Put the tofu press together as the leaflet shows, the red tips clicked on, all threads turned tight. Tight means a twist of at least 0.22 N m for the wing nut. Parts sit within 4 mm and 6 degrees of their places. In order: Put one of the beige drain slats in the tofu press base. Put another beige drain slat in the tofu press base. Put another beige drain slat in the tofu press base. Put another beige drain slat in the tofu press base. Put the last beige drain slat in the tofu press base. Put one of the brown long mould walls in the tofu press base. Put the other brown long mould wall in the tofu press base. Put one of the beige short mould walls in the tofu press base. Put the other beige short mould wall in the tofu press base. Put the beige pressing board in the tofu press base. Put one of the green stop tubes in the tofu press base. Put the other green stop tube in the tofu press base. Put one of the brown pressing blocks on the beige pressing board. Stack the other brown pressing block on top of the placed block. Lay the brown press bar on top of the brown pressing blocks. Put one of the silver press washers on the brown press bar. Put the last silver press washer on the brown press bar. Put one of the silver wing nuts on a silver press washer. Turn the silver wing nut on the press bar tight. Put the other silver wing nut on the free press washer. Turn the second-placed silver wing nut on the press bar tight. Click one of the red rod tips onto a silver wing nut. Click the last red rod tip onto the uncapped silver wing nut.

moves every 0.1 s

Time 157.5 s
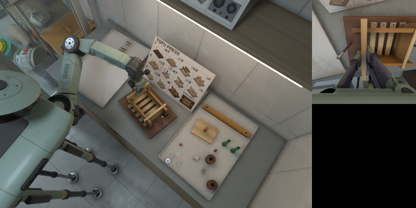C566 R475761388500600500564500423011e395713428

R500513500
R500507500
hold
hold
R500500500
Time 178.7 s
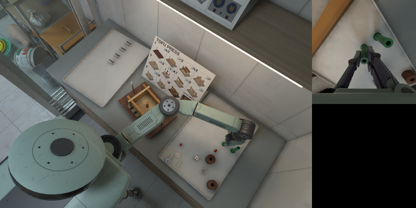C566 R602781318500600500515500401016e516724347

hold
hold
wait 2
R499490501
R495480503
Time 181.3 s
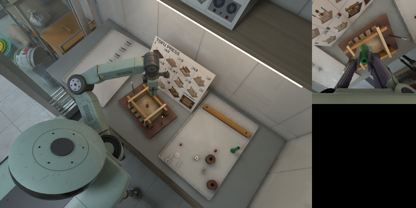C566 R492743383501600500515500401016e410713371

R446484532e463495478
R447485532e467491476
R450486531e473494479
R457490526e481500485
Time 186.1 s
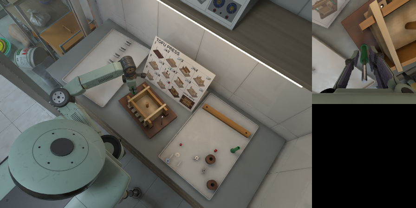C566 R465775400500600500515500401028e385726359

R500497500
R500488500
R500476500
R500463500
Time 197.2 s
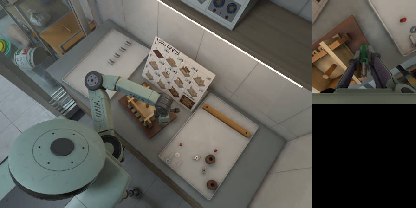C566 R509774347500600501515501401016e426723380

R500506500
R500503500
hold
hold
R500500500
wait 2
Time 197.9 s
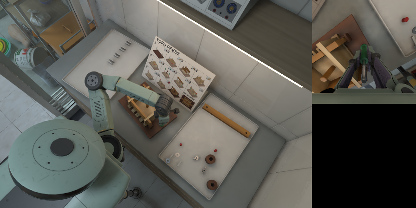C566 R509775347500600501515501401016e426723380

hold
R500500500500500500512
hold
hold
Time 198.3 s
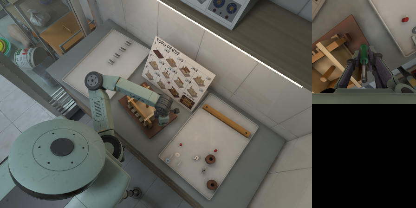C566 R509775347500600501515501401023e426723380

hold
R500497500
R500488500
R500475500
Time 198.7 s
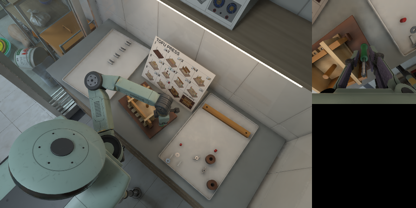C566 R509771347500600501515501401028e426722380

R500461500
R506456496500500500540
R520462485500500500540
R533478475500500500540
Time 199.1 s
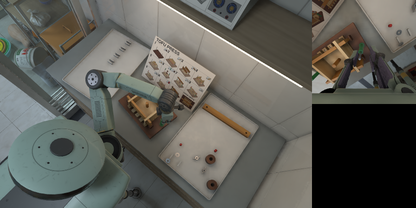C566 R515755343501600501515501401035e431713378

R543499468500500500538
R547515465e562498500
R548521464e568511501
R548521464e565510495
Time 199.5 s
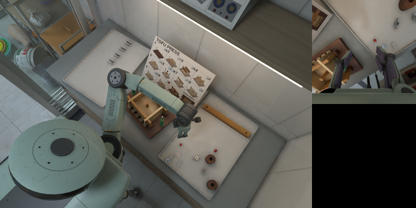C566 R535761328500600501515501401069e457711377

R547520464
R547520464e559511485
R547521464499500499500e560522484
R549522464499500500500e559520478
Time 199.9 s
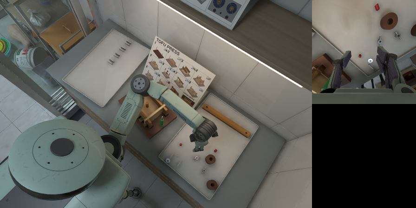C566 R555769312499600500515500401070e484716371

R548521464e552513473
R547521464
R542520469
R533519475
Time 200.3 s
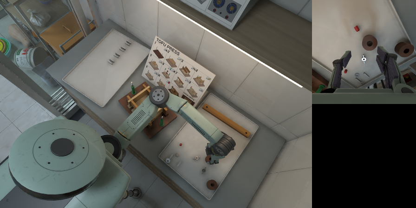C566 R574778298499600500515500401070e505721358

R519519485
R508517494
hold
hold
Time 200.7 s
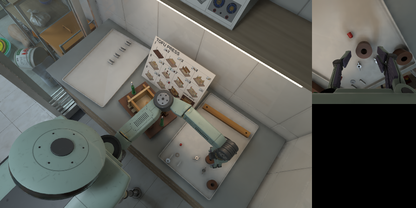C566 R578783295500600500515500401070e510724354

hold
hold
hold
R500509500
R500518500
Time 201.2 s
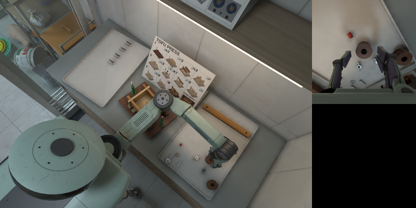C566 R578784295500600500515500401070e510724355

R500521500
R500518500
R500510500
hold
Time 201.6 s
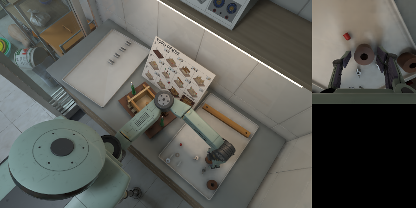C566 R578791295500600500515500401070e510728355

hold
R500500500500500500473
hold
hold
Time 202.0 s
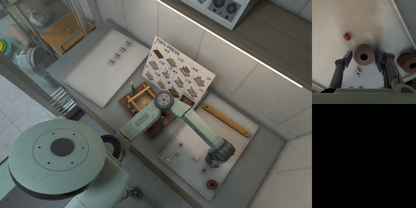C566 R578791295500600500515500401059e510728355

hold
hold
hold
hold
hold
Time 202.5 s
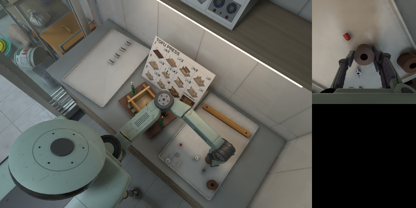C566 R578791295500600500515500401050e510728355

R500500500500500500490
hold
hold
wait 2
R500490501
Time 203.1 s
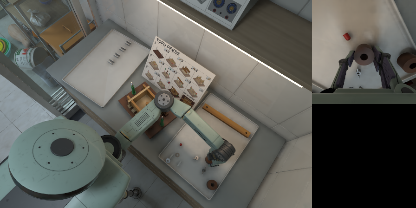C566 R578791295500600500515500401050e510728355

R499479503
R493470514
R485468527
R478474540
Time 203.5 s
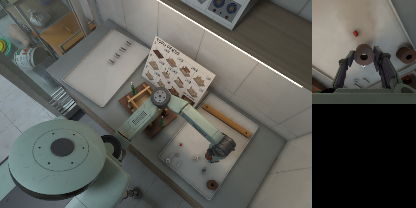C566 R575780301501600500515500401050e505722359

R472482549
R468487553
R466487552e453498528
R465487551e452500525
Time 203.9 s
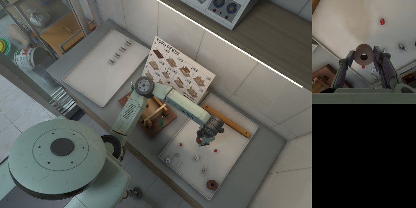C566 R563774320501600500515500401050e485719372

R464487550e450501522
R462487547
R459487546
R455487543
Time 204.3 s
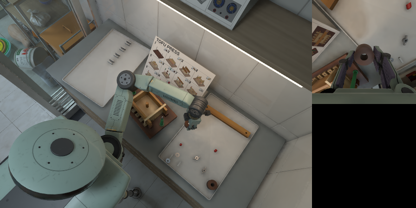C566 R545767344501600500515500401050e463720380

R452487541
R450487537
R448487532
R444487528e438492491
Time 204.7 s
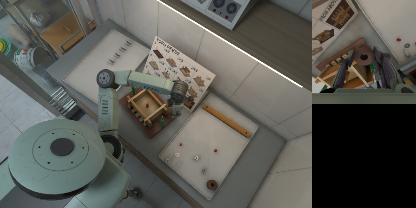C566 R524762359501600500515500401050e438721381

R442487524e437492486
R442487522e440499484
R444489521e442494477
R451500518e449495476
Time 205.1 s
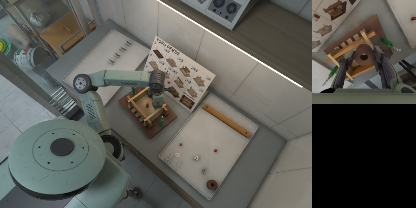C566 R498756369501600500515500401050e411718373

R461511514e461510484
R477519509e478515493
R492518504
R499511500
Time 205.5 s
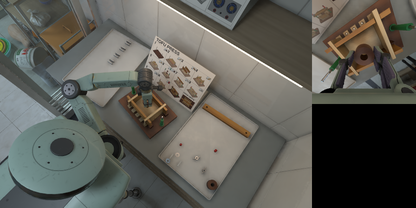C566 R487763373500600500515500401050e400722369

hold
hold
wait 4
R500501501
R500504501
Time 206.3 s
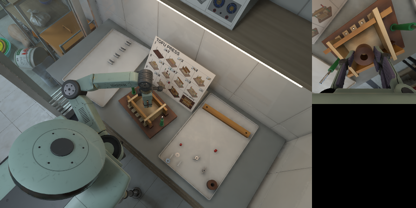C566 R487764373500600500515500401050e399723369

R500505500500500499500
R500505500
R499505500
R500506500
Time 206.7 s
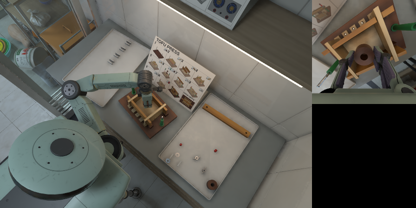C566 R487766373501600500515500401050e399724369

R500505500
hold
hold
hold
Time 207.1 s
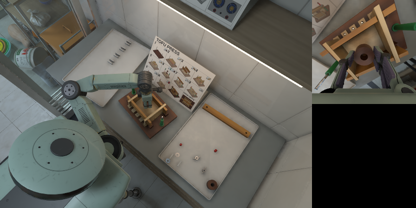C566 R487767373501600500515500401050e398725369

R500507500
R500514500
R500519500
R500520500
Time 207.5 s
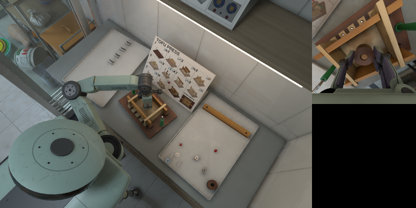C566 R487772373501600500515500401050e398727370

R500517500
R500513500
R500508500
R500505500
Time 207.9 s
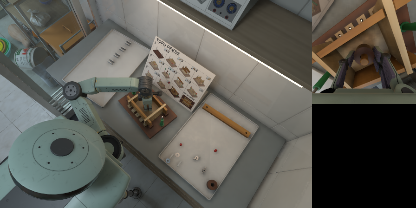C566 R487779373501600500515500401050e397730370

hold
hold
R500500500
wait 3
R500500500500500500510
hold
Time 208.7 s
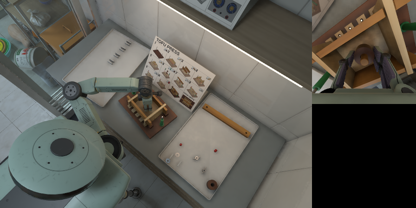C566 R487779373501600500515500401051e397730370

hold
hold
R500497500
R500488500
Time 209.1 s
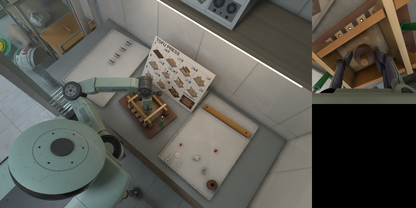C566 R487778373501600500515500401060e397730370

R501475499
R502460498
R506452493500501500510
R514450482500504500500
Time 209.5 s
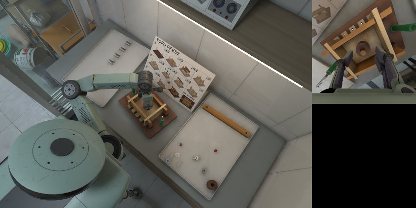C566 R488763372501600500515500401060e400722369

R524459470500507500500
R532478460500509501500
R537495454500510501500
R538507451499510500500
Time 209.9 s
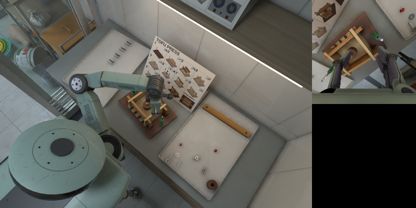C566 R499751358501600501504501400070e415711372

R538513450499510500500
R538515451500511500500e558500513
R539515450500511499500e565507513
R539515451499511499500e566508507
